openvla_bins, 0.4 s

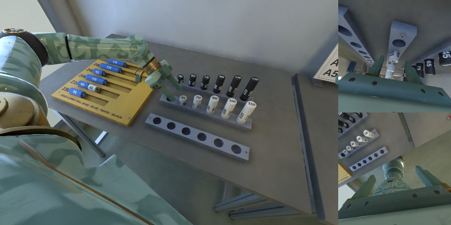R 271 -18 155, 0 62 79, 79 48 -38, 110. L 25 -79 572, 65 65 40, 39 -73 56, 56. Base. Head 38 52. Camera 465, 0 -62 -79

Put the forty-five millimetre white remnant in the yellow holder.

128 128 128 128 128 128 255 139 140 136 126 128 128 129 128 128 128 128 128
